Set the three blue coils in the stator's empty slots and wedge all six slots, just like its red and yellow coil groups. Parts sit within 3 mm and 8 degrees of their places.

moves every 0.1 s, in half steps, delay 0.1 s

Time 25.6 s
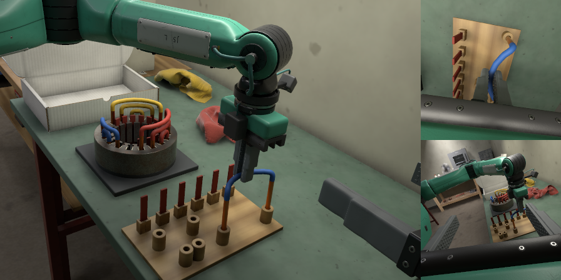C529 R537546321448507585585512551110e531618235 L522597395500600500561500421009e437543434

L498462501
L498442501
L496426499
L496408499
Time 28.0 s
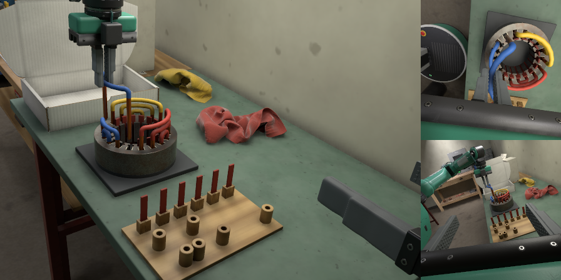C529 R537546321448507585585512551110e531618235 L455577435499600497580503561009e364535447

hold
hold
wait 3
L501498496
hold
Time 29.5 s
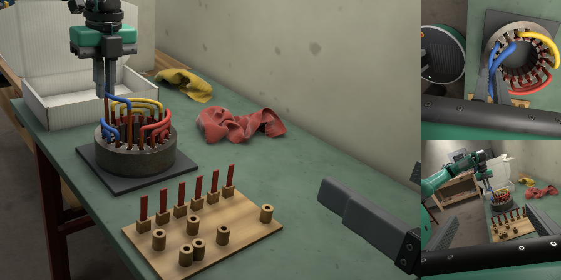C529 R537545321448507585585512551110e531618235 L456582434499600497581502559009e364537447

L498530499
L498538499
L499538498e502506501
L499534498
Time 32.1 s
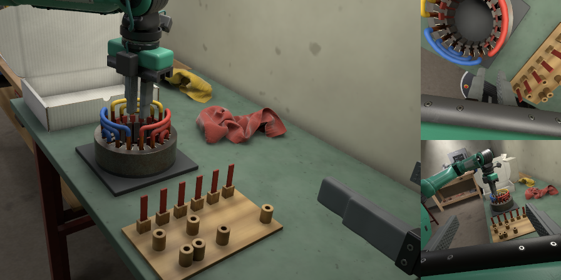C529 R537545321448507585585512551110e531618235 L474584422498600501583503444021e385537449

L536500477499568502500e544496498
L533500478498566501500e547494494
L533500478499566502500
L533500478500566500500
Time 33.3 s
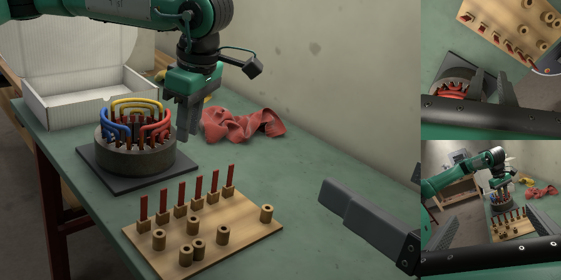C529 R537546321448507585585512551110e531618235 L498586407495600506447502415023e415536444

L524512482499544502500
L521524485499534502500
L518536486499524502500
L513538491
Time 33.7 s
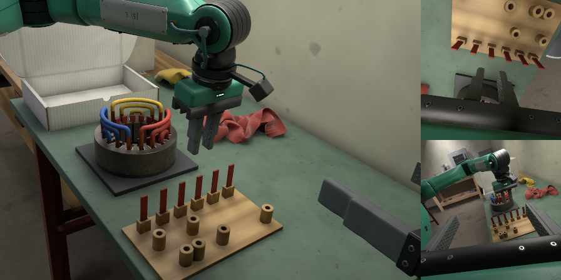C529 R537546321448507585585512551110e531618235 L504591403494600507423500436023e422538441

L508532494
L501518496
hold
hold
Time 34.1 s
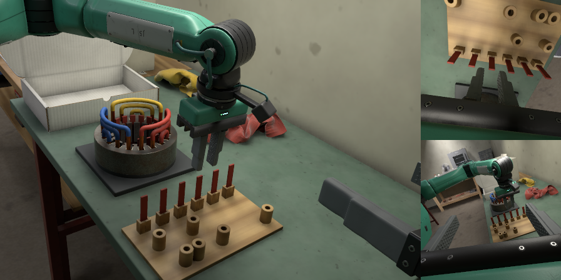C529 R537546321448507585585512551110e531618235 L506596402494600507422500438023e425542440

hold
hold
L498498501
hold
L496498501
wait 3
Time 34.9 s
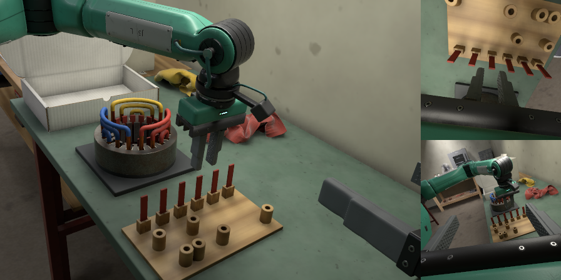C529 R537546321448507585585512551110e531618235 L505596403494600507422500438023e425542441

L499510498
L499522496
L499530496
L499530498
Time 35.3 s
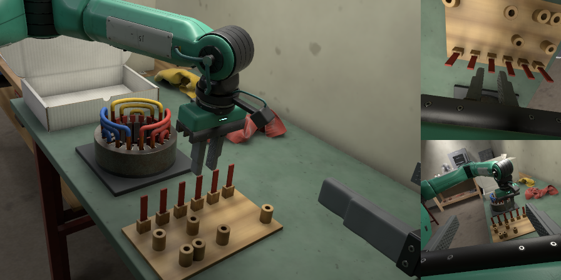C529 R537546321448507585585512551110e531618235 L506600402494600507422500438023e425543441

L496524499
L496514499
hold
L498500499
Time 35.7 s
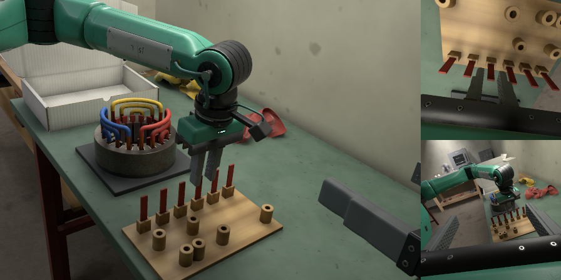C529 R537546321448507585585512551110e531618235 L506604402494600507422500438023e425546440

L498498499500502500477
hold
hold
hold
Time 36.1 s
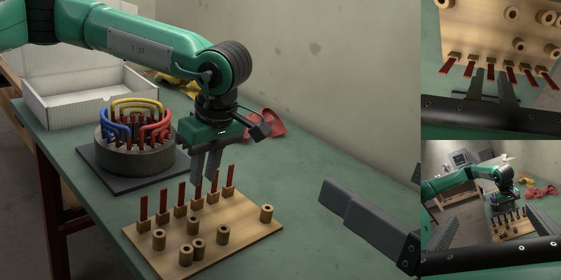C529 R537546321448507585585512551110e531618235 L506604402494600507421500438023e425546440

hold
hold
hold
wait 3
L498484499
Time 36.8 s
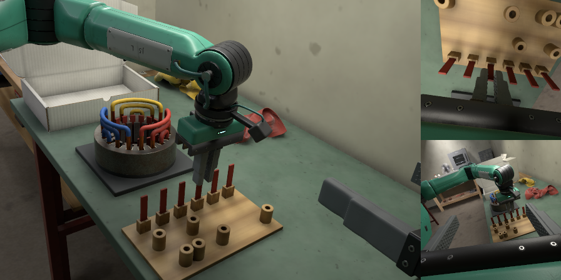C529 R537546321448507585585512551110e531618235 L506604402494600507421500438011e425546440

L498466499
L498448499
L498434501
L498416501
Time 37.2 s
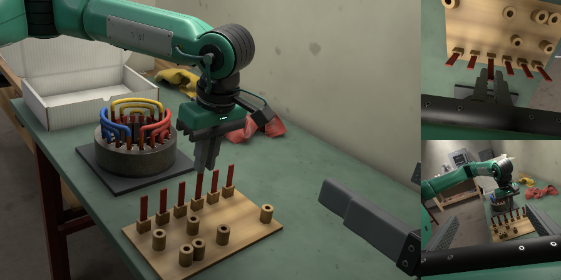C529 R537546321448507585585512551110e531618235 L506596402494600507421500438011e425543440

L495402503500498500500e497448497
L482402514500492500500
L464412532500486500500
L438442558498476499500
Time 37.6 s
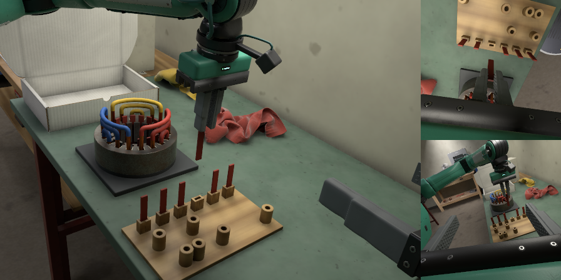C529 R537546321448507585585512551110e531618235 L503576404494600507424500435011e423533440

L417472576498466499500e405482528
L406490586500462500500e392476524
L403496587502462501500e391490520
L406498586499462502500e398508515
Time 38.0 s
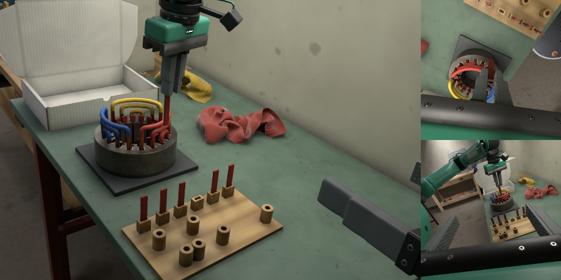C529 R537546321448507585585512551110e531618235 L486570421494600505443500418011e404527446

L406500586499462502500e402516510
L409502583501464502500e403514504
L415508576501466502500
L432528558501474502500
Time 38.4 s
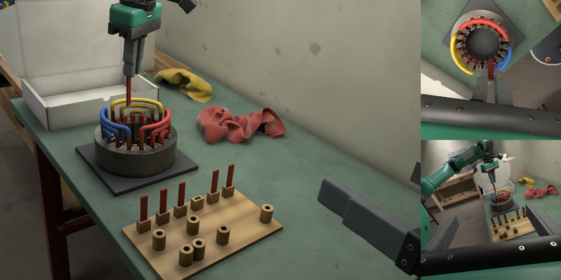C529 R537545321448507585585512551110e531618235 L466571440492600502468500405011e380530448

L452550537502484501500
L475556516
L488550505500498500500
L494540498
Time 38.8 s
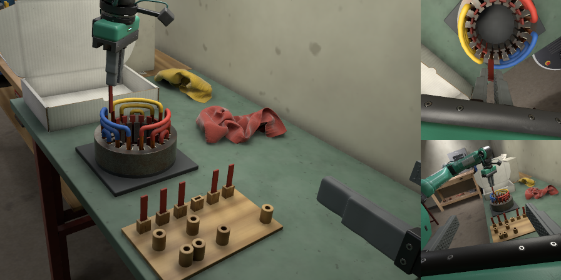C529 R537545321448507585585512551110e531618235 L457581448491600502478500402011e369535448

L499528498
L499514498
hold
hold
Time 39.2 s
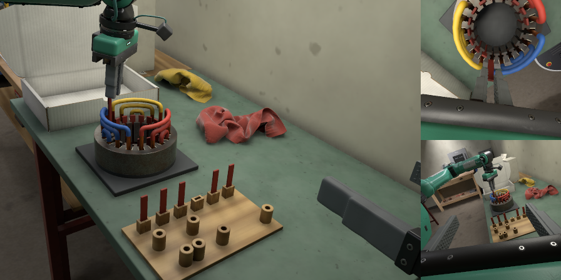C529 R537546321448507585585512551110e531618235 L456587448491600502479500402011e368538448

hold
hold
hold
L501498496
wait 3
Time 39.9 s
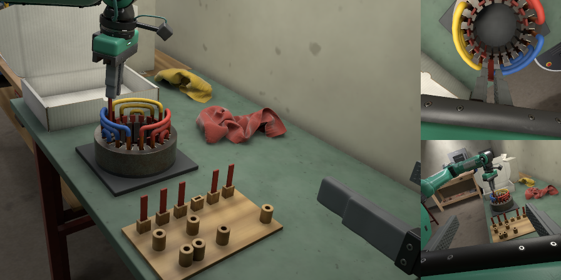C529 R537546321448507585585512551110e531618235 L457587447491600502479500402011e368538448

L501498498
L505500497
L507504496
L505506495
L501506496
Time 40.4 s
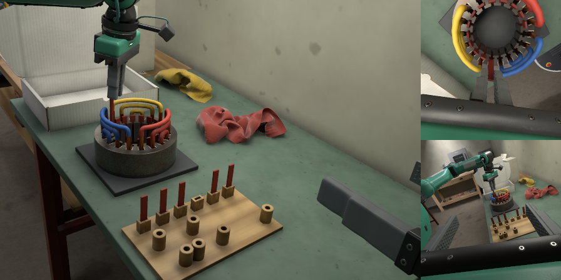C529 R537546321448507585585512551110e531618235 L458587447491600502479500402011e369538448

L499506498
L496508499
L498510499
L498508499
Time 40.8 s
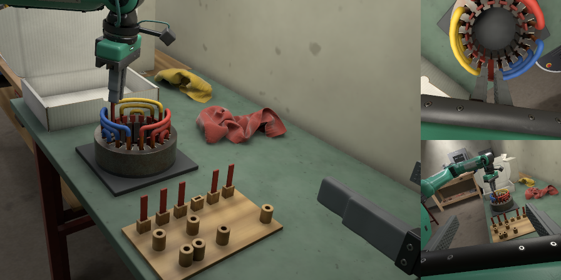C529 R537545321448507585585512551110e531618235 L458589447491600502479500402011e369538448

L499508498
L499508498
L498508499
L498508499
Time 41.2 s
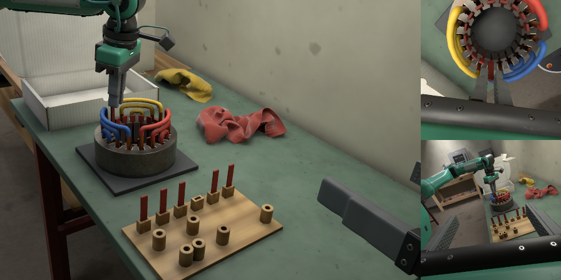C529 R537546321448507585585512551110e531618235 L458592447491600502479500402011e369539448

L499510498
L499510498e502498501
L499508498e502498501
L499508498e502500501
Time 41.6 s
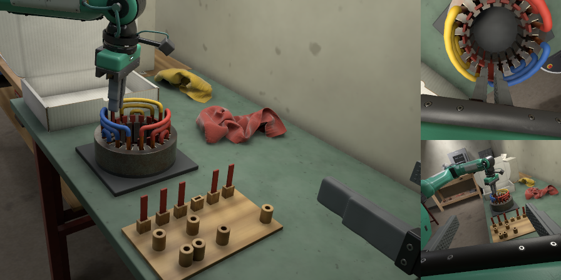C529 R537545321448507585585512551110e531618235 L458594447491600502479500402011e369540448

L498510499
L500508500
L499508498
L499508498
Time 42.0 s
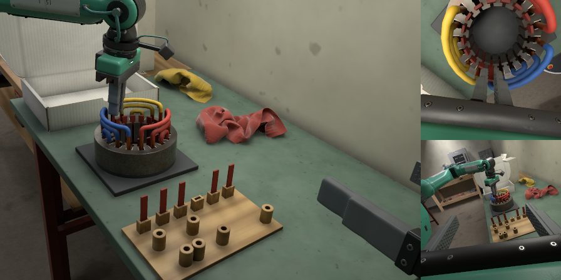C529 R537546321448507585585512551110e531618235 L458596447491600502479500402011e369540448

L498508499
L498510499
L498510499
L499508498
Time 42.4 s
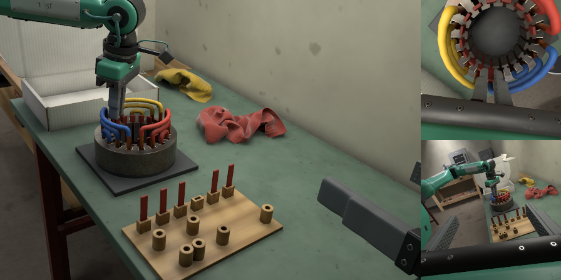C529 R537545321448507585585512551110e531618235 L458599447491600502478500402011e369541448

L499508498
L499508498500500500510
L498506499500500500505
hold
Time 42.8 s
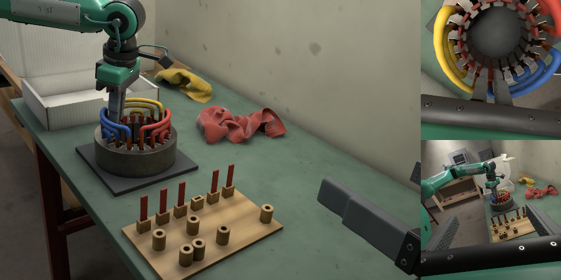C529 R537546321448507585585512551110e531618235 L458601447491600502479500402012e369542449

hold
hold
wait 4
L501482498
L501462498
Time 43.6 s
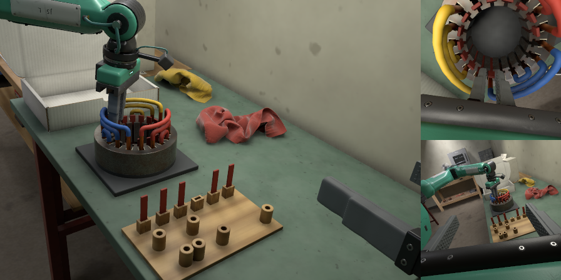C529 R537546321448507585585512551110e531618235 L458601447491600502479500402016e369542449

L501440496
L505426489500504500500
L527436464500514500500
L551458437500526500503e559474504
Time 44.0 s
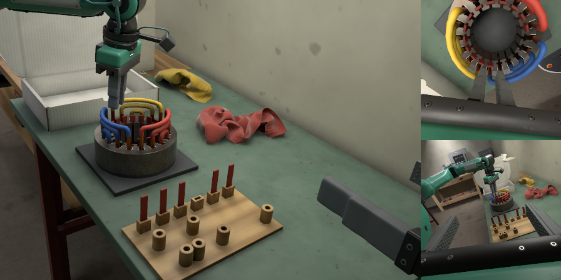C529 R537545321448507585585512551110e531618235 L459590446491600502477500403016e370538448

L567482415500534500500
L577496403501538498505
L578504399499540498500
L577504401498540499500
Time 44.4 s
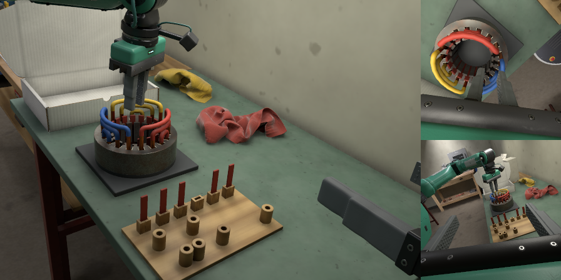C529 R537546321448507585585512551110e531618235 L472584429492600504455500411021e386534449

L575502402500540500500e606488484
L572504406501538498503
L561508422501530498500
L548516441498522499500
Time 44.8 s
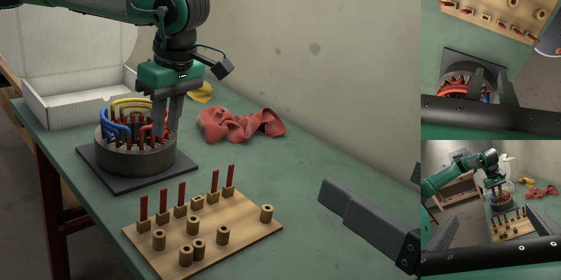C529 R537546321448507585585512551110e531618235 L489586407494600506430500428024e409532445

L533530457498516499500
L521540470
L511538484501502498500
L503530490
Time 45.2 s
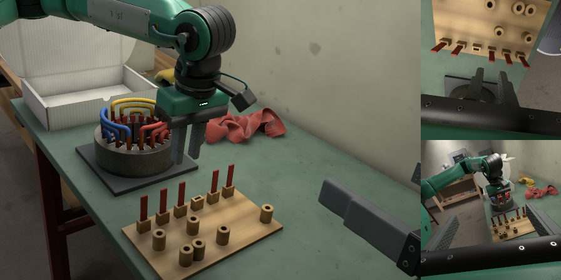C529 R537546321448507585585512551110e531618235 L498592397494600507422500437024e421536442

L499516496
hold
hold
hold
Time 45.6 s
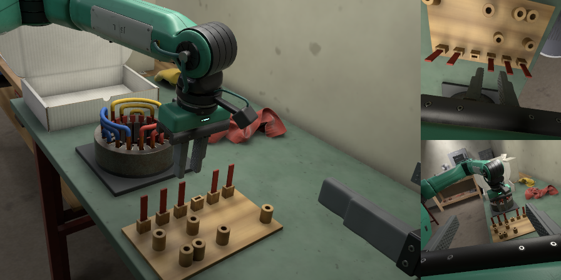C529 R537546321448507585585512551110e531618235 L499596396495600507422500438024e422538441

hold
hold
L496498501
hold
L498500501
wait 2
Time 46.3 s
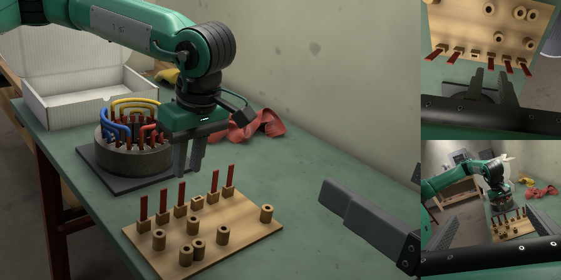C529 R537546321448507585585512551110e531618235 L498596396495600507422500438024e422538442

L496508499
L496520499
L498528499
L498528499500502500500
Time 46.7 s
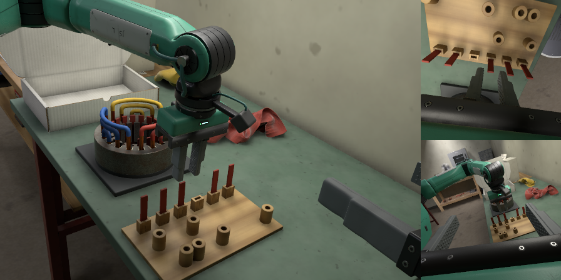C529 R537546321448507585585512551110e531618235 L498599396495600507422500438024e422539442

L498522499
L496514499500500500500
hold
L498500501
